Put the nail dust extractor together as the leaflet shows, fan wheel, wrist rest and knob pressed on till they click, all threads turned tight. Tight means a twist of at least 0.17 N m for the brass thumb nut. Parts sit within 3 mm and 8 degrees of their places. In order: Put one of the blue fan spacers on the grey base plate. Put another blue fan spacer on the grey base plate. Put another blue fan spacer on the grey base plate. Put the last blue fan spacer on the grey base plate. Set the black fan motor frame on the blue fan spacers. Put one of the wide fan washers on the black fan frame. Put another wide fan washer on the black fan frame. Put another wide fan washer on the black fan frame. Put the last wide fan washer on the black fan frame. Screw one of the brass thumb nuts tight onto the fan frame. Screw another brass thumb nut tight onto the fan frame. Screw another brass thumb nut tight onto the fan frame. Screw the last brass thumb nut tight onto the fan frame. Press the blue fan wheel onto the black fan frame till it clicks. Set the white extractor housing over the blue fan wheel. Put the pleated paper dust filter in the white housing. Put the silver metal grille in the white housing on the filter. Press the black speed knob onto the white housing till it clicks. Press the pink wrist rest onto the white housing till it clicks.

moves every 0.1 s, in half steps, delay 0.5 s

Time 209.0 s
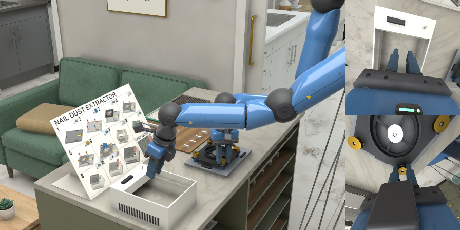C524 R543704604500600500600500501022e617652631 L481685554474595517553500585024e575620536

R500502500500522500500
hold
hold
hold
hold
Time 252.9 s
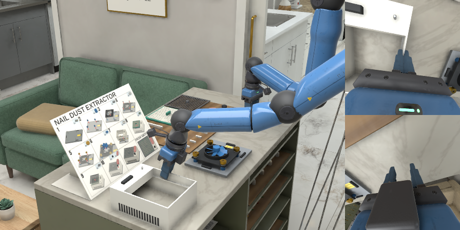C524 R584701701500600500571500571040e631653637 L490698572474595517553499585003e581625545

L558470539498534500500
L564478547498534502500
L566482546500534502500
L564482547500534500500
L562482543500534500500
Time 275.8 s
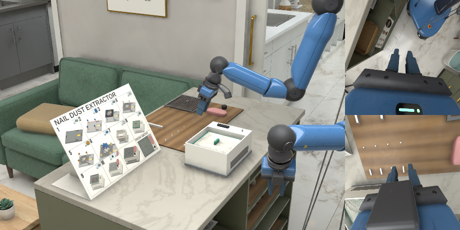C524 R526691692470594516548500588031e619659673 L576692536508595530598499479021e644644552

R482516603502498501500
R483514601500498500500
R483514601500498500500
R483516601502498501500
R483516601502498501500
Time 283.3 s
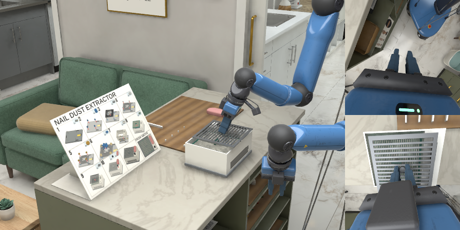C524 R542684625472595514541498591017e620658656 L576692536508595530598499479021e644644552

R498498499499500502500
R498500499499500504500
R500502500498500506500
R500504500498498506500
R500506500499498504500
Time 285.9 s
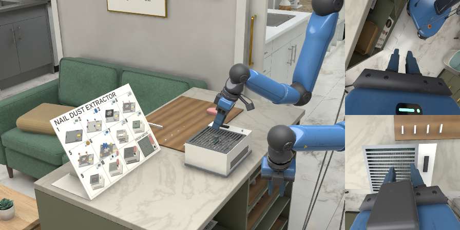C524 R540682640469594512539501592042e625660662 L576692536508595530598499479021e644644552

R516518600502498501500
R516522600502498501500
R516522600502498501500
R516522600500498500500
R516522600501498498500
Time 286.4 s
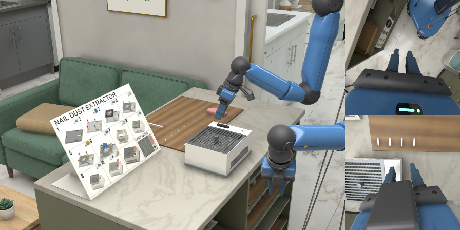C524 R545685668468594512536501593042e636662669 L576692536508595530598499479021e644644552

R517522598502498499500
R515522597502498501500
R514522599502496501500
R516522600
R516522600502498501500
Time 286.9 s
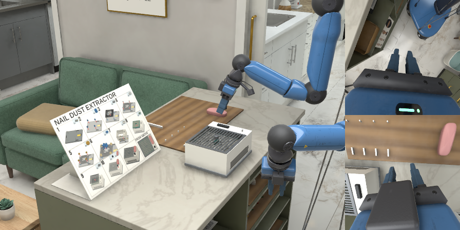C524 R550691697468594511534501594042e641662671 L576692536508595530598499479021e644644552

R514522599
R514522599500498500500
R515522597
R513518582502498499500
R510512563
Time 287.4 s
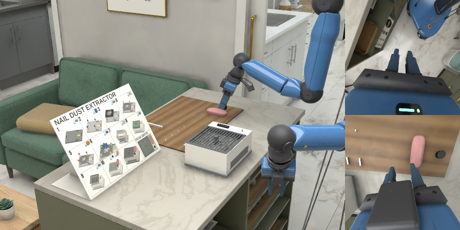C524 R554697724467594510531500595042e637662674 L576692536508595530598499479021e644644552

R506506537
R502502515500500500500
R499500504
hold
R500500500
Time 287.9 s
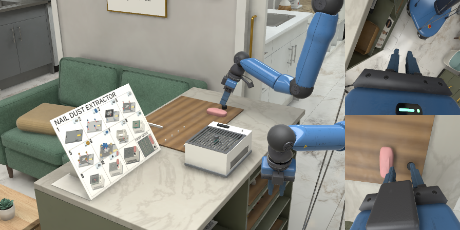C524 R558703748467594510529500596042e630660684 L576692536508595530598499479021e644644552

hold
hold
R505516504
R509532505
R506534502
R502528501
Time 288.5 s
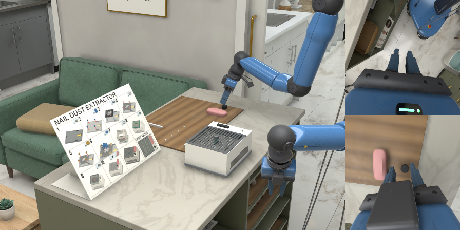C524 R558703750467594510529500596042e630660685 L576692536508595530598499479021e644644552

R500516500
hold
hold
R502498501500500500470
hold
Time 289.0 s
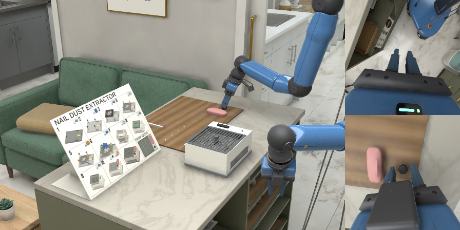C524 R559710751468594510529500596042e630660685 L576692536508595530598499479021e644644552

hold
hold
hold
hold
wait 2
R500484500
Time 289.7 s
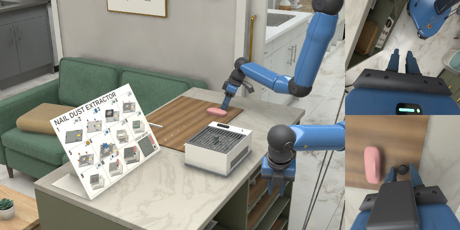C524 R559711751468594510529500596025e631660685 L576692536508595530598499479021e644644552

R499470496
R502462471
R503462443
R504468416500502500500
R505474400
R506478394500502500500
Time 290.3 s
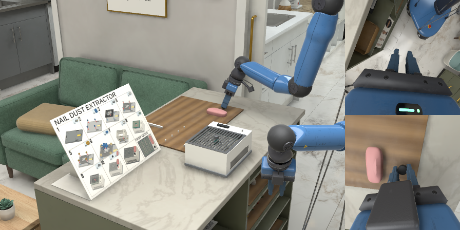C524 R559708750468594510529500596024e631660685 L576692536508595530598499479021e644644552

R506478394
R504478393
R504480395498502501500
R506480394
R506478394
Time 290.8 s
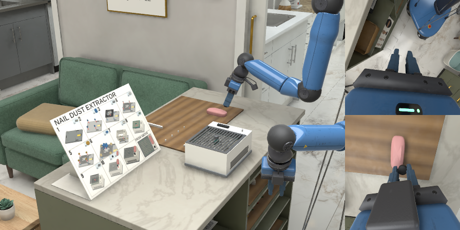C524 R560699727468594511530499595024e640662672 L576692536508595530598499479021e644644552

R504478393498502499500
R504478393
R504478393
R504480393498500499500
R505480391498502499500
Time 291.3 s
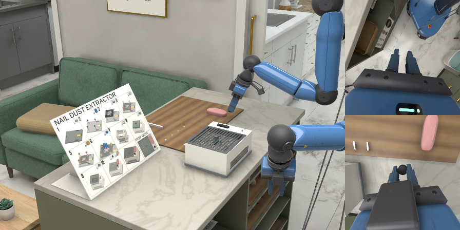C524 R562693698468594511532499595024e653662667 L576692536508595530598499479021e644644552

R505478391
R505478391498502499500
R504480395
R503486407
R502492426
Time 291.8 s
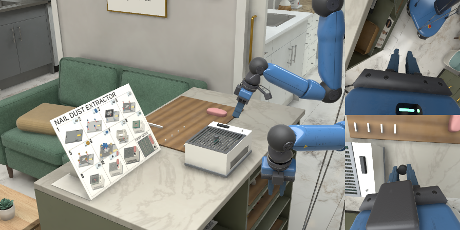C524 R563687668468594512534499594024e656661672 L576692536508595530598499479021e644644552

R500494454
R500498479500500500500
R500500494
hold
hold
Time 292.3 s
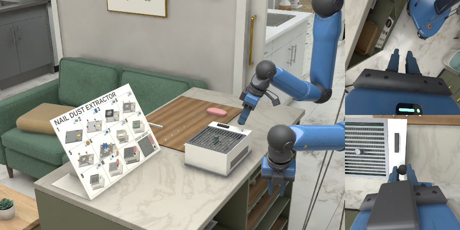C524 R565682642468594512535500594024e645662671 L576692536508595530598499479021e644644552

hold
hold
hold
hold
R502514501
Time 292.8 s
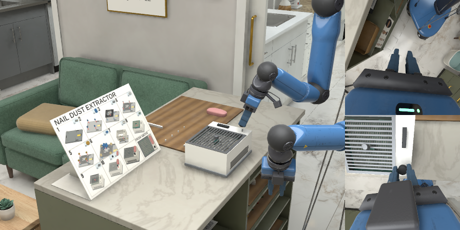C524 R565682639468594512535500594024e644662671 L576692536508595530598499479021e644644552

R502528501
R500528500
R500522500
R502512501
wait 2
R500508500
R500514500
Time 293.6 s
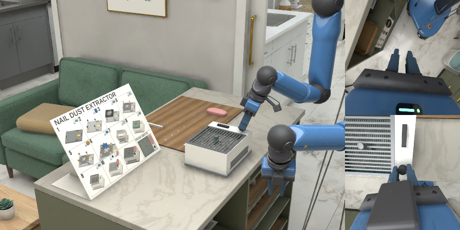C524 R565687639468594512535500594024e646662672 L576692536508595530598499479021e644644552

R500518500
R500524500
hold
R500522500499500496500
hold
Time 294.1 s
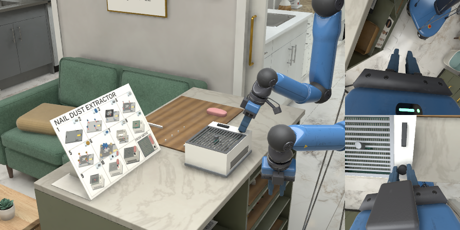C524 R565688639467594512535500594024e647662672 L576692536508595530598499479021e644644552

hold
R500514500
R500506500
R500500500
R500496500
R500494500
hold
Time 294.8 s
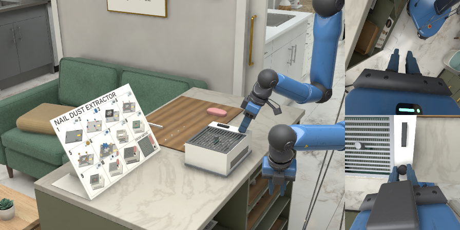C524 R565688639466593512535500594024e647662673 L577692536508595530598499479021e644644552

hold
R500498500
R500502500500500500513
hold
hold
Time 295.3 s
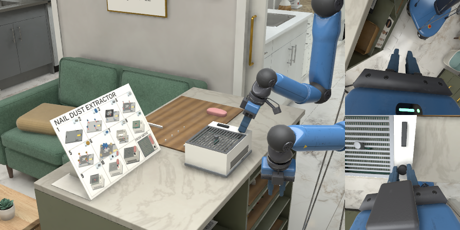C524 R565688639468594512535500594024e646662672 L576692536508595530598499479021e644644552

hold
hold
hold
R502500501
hold
hold
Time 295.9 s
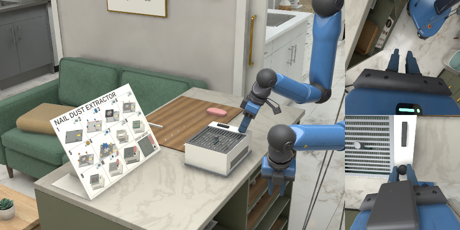C524 R565688639468594512535500594036e646662672 L576692536508595530598499479021e644644552

R500482500
R499464504500500500523
R495464528500502500500
R491476556501506498500
R488494582501506498500
R484508597500506500500
R483518601500506500500
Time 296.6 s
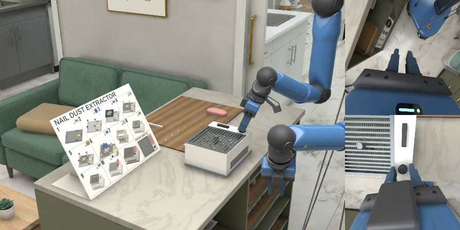C524 R564684640468594512535500594037e645662671 L576692536508595530598499479021e644644552

R483522601500506500500
R481526600500506500500
R481526600502508499500
R481524600502508499500
R480524602500506500500
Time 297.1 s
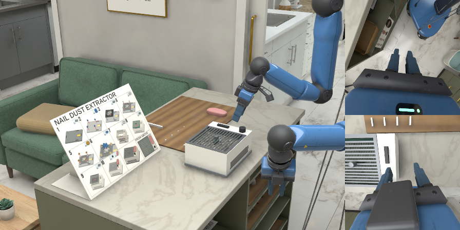C524 R561683662470594513540500592060e649662672 L576692536508595530598499479021e644644552

R480526602500506500500
R481526600502506501500
R483526601502506501500
R483524601501508498500
R480524602501508498500
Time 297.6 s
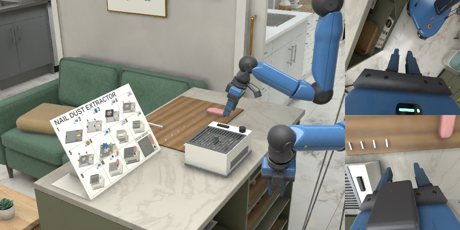C524 R555690690472595514545501589060e646662670 L576692536508595530598499479021e644644552

R479524598502506501500
R483520585502504501500
R488516565500504500500
R494508538
R497502518502502501500
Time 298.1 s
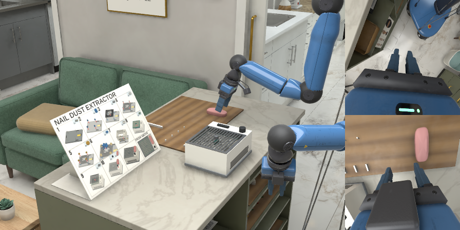C524 R550698718473595515551501586060e635662674 L576692536508595530598499479021e644644552

hold
R500500500
hold
hold
hold
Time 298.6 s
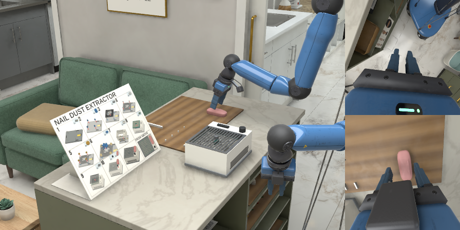C524 R547701733474595516553501585060e628661680 L576692536508595530598499479021e644644552

R503520503
R507540504501502498500
R505542504
R502532501
R500518500
hold
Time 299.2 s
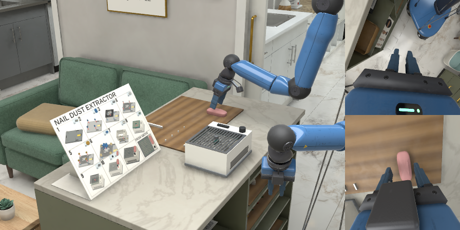C524 R547702734474595517554500584060e629661680 L576692536508595530598499479021e644644552

hold
R500498500499500502468
hold
hold
hold
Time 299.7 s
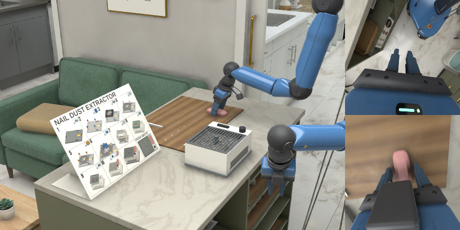C524 R548711734475595517554500584060e629661680 L576692536508595530598499479021e644644552

hold
hold
hold
hold
R500486500
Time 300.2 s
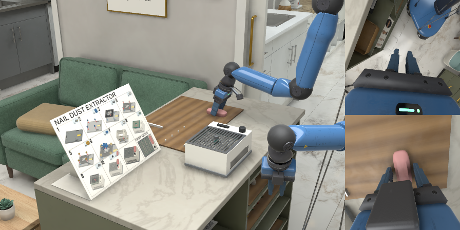C524 R548711734474595517554500584044e630661679 L576692536508595530598499479021e644644552

R501470496
R501460475
R500458448
R499462421
R499468404
R499470398
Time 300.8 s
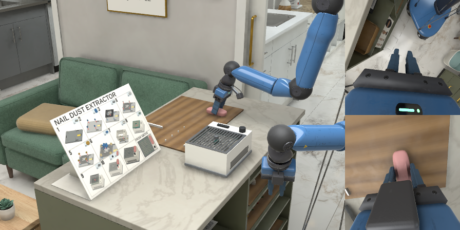C524 R548707734474595517554500584041e630661679 L576692536508595530598499479021e644644552

R497472398
R496474399
R498472400
R499472398
R499472398
